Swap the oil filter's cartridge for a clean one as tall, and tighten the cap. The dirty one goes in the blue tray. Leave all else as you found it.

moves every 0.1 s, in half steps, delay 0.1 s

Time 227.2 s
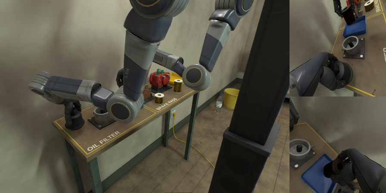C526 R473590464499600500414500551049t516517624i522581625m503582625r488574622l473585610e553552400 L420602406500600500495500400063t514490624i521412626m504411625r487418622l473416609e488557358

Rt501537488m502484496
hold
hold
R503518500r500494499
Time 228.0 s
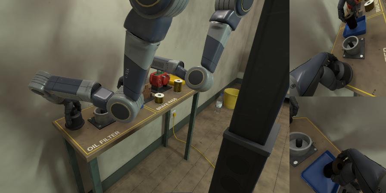C526 R473600464500600500414500551050t515516624i522580625m505581625r487572622l473585610e556554401 L420602406500600500495500400063t514490624i521412626m504411625r487418622l473416609e488557358

R503524500t502529493i498481497m500488498r500499500l500503499
R503514500t501510499i499494500m500496500r500499500l500501500
Rt500499500i500501500m500501500r500501500
R504506499t500498500i501502500m500502500r500502500l500502499 Lt502467494m501511499r501504499
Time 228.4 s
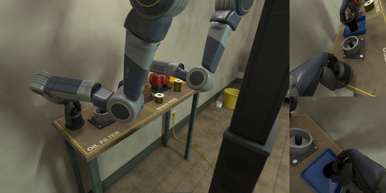C526 R473604464499600500414499551051t514515624i521581625m504582626r487573621l473585610e556554402 L420602406500600500495500400063t514490624i521412626m504411625r487418622l473416609e488557358

Rt500497500i500503500m500503500r500503500l500503499
Rt500497500i500504500m500504500r500504500l500504499
Rt500486500i499511500m500511500r500512501l499514495
Rr500513501
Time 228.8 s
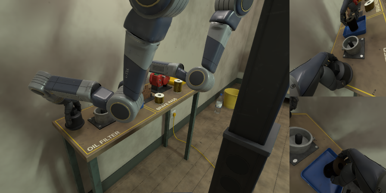C526 R473605464500600500414500551057t515512624i522584625m504585626r487576621l473586610e556555402 L420602406500600500494500400064t515490624i521412626m504411625r488418621l473416609e488557358

Rt500491500i499505500m500505500r500514500
Rl500502499
Rt501501500l500499501
Rl500497501
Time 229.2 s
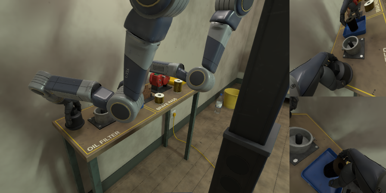C526 R473605464500600500414500551077t514500624i521592625m504593626r487592622l472598606e556555402 L420602406500600500495500400064t515490624i521412626m504411625r488418621l473416609e488557358

Rl500496502
Rl500498501
hold
R503494500
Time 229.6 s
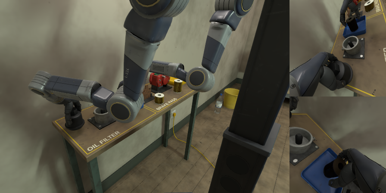C526 R473605464500600500414500551076t515501624i521592625m504593626r487593622l472594608e556555402 L420602406500600500494500400064t515490624i521412626m504411625r488418621l473416609e488557358

R503474500
R503448500e484490490
R502428499e475486487
R504418499e472484489
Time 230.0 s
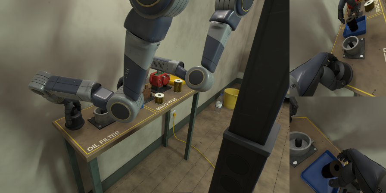C526 R473594464499600500414500551076t515501624i521592625m504593626r487593622l472594607e554553400 L420602406500600500495500400064t515490624i521412626m504411625r488418621l473416609e488557358

R515420508500502500500e475486492
R530430519500508500500
R557458538500516500500
R580486553500524500500
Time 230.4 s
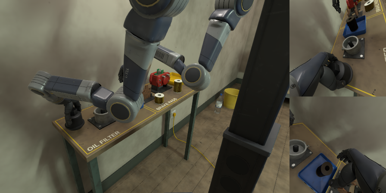C526 R479580468499600500418499557076t515501624i521592625m504593626r487593622l472594607e552552400 L420602406500600500495500400064t515490624i521412626m504411625r488418621l473416609e488557358

R590498559499526498500e523514512
R590500559499526498500e519512510
R590500559500526500500e519512513
R590500559500526500500e516510515
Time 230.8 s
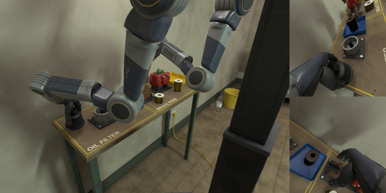C526 R499580481500600500431500572076t515501624i521592625m504593626r487593622l472594607e557555402 L420602406500600500494500400064t515490624i521412626m504411625r488418621l473416609e488557358

R590498559500526500500e509508516
R589500558502526499500e504506517
R589500558502526499500
R589498561500526500500
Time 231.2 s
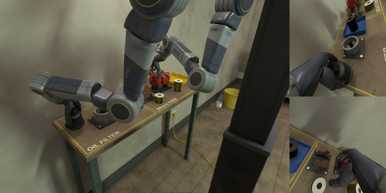C526 R519580495500600500447500585076t515501624i521592625m504593626r487593622l472594607e559557406 L420602406500600500495500400064t515490624i521412626m504411625r488418621l473416609e488557358

R589498561500526500500
R589500558500526500500
R589500558500526500500e472494532
R589500558502526499500e464490538
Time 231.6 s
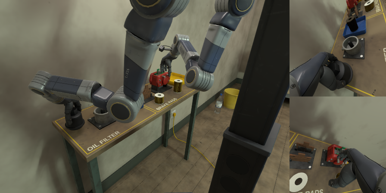C526 R539580508500600500465500594076t515501624i521592625m504593626r487593622l472594607e556556413 L420602406500600500495500400064t515490624i521412626m504411625r488418621l473416609e488557358

R588498559502528499500
R585502556500526500500
R570528545500520500500
R550556531502514499500
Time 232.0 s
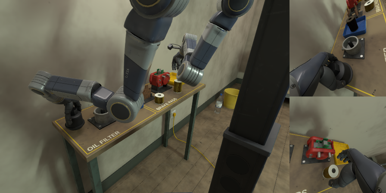C526 R556582520500600500483500599076t515501624i521592625m504593626r487593622l472594607e550555423 L420602406500600500495500400064t515490624i521412626m504411625r488418621l473416609e488557358

R529560515502508499500
R510550502
R502528499
hold
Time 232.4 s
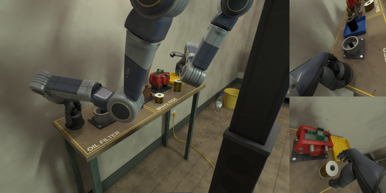C526 R560593523500600500487500599076t515501624i521592625m504593626r487593622l472594607e554556422 L420602406500600500495500400064t515490624i521412626m504411625r488418621l473416609e488557358

hold
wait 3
R500498497
Re492496499
hold
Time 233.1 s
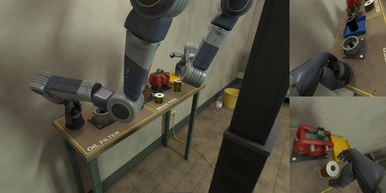C526 R559593523500600500487500599076t515501624i521592625m504593626r487593622l472594607e554556422 L420602406500600500494500400064t515490624i521412626m504411625r488418621l473416609e488557358

hold
hold
R500524503t500505500i500496500m500495500r500495500l500496502
R498546507
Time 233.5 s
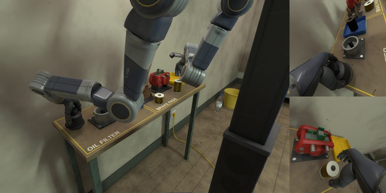C526 R559594523500600500487500599076t515501624i521592625m504593626r487593622l472594607e554556422 L420602406500600500494500400064t515490624i521412626m504411625r488418621l473416609e488557358

R500550506t500505500i500496500m500495500
R501544502t500505500i500495500m500495500r500495500l500494501
R502528499t500505500m500495500r500495500
Ri500495500m500495500r500495500l500495500
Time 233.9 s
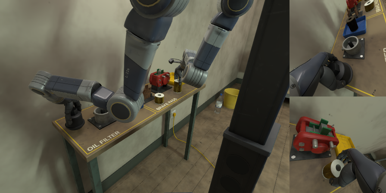C526 R559604524500600500487500599063t516508624i521586625m504586626r487586622l472587610e556557421 L420602406500600500495500400064t515490624i521412626m504411625r488418621l473416609e488557358

Rt499504500i500495500m500495500r500495500l500497500
Rt499504500i500495500m500495500r500495500l500497500
Rt500504500i500495500m500494500r500495500l500496500
Rt500499500i500495500m500500499r500495500
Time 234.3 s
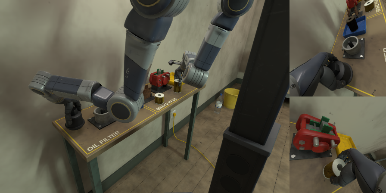C526 R559605524500600500487500599055t515511624i521581625m504581626r487581622l472583610e556557421 L420602406500600500495500400064t515490624i521412626m504411625r488418621l473416609e488557358

Rt500506500i500498500m500498499r500496500l500496500
Rt501519498i500493499m500496499
R502494499t502531494i500487498m500492498
R502472499t502532493i500484497m500490498
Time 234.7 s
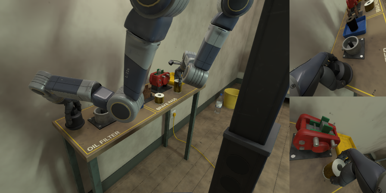C526 R559605524500600500487500599052t515513624i521580626m504581625r487575622l472578610e556557421 L420602406500600500495500400064t515490624i521412626m504411625r488418621l473416609e488557358

R502444499t502532493i499481497m500487498r500498500l500498500e477492510
R502418499r500497500l500497500e467486517
R499402496i499480497e463482524
R488400486500496500500m501488497r500499500
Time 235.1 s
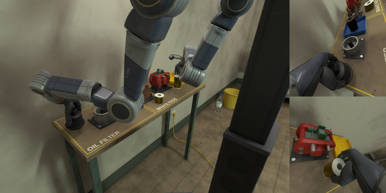C526 R558590524500600500487500599050t515515624i521580626m503580626r487573622l472576610e550555424 L420602406500600500495500400064t515490624i521412626m504411625r488418621l473416609e488557358

R474410475498492501500
R450442454498486501500
R428476438500480500500e514508449
R420492431500478500500e527510440
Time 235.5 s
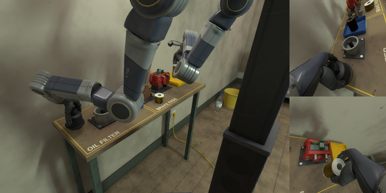C526 R552575518500600500481500598050t515514624i521580626m504580626r487573622l472575610e548554423 L420602406500600500495500400064t515490624i521412626m504411625r488418621l473416609e488557358

R420498429500478500500e534510444
R420500429498478501500e533508453
R419500430498476501500e529506460
R419500430498476501500e523502465
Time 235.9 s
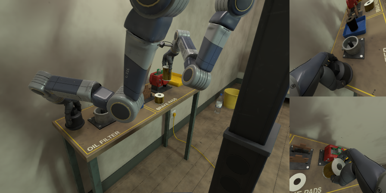C526 R531574501500600500462500592050t515514624i522580626m504580626r487573622l472575610e557556408 L420602406500600500495500400064t515490624i521412626m504411625r488418621l473416609e488557358

R420500429500478500500e515498469
R419500430500478500500
R419500430498476501500
R420498429498476501500
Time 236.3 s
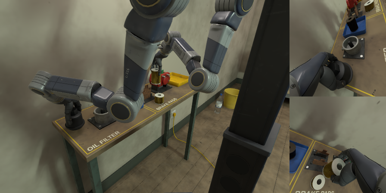C526 R515574487500600501448500586050t515514624i522580626m504580626r487573622l472575610e560556403 L420602406500600500494500400064t515490624i521412626m504411625r488418621l473416609e488557358

R420498429500478500500
R420498431500478500500e482486476
R420500431498478501500e476482475
R420500431498478501500e476484478
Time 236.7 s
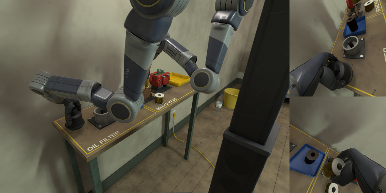C526 R494574470500600500432500574050t515514624i522580626m504580626r487573622l472575610e558553397 L420602406500600500495500400064t515490624i521412626m504411625r488418621l473416609e488557358

R419498430500476500500e474484482
R422498430500476500500e472482482
R422498430498478501500e470478483
R422498430500478503500e469476485
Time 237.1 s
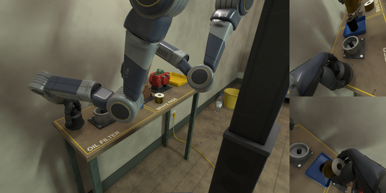C526 R475574454501600500420501560050t515514624i522580626m504580626r487573622l472575610e552549393 L420602406500600500495500400064t515490624i521412626m504411625r488418621l473416609e488557358

R422498433501478502500e466476487
R422498433500478500500e462474490
R423500432498478501500e461472491
R430512436498480501500e468476496
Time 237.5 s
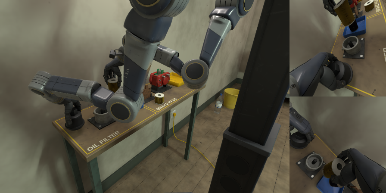C526 R456574439501600500411501546050t515514624i522580626m504580626r487573622l472575610e543543390 L420602406500600500495500400064t515490624i521412626m504411625r488418621l473416609e488557358

R442526447500482503500e476484502
R467538470500490503500
R493544492
R506528500
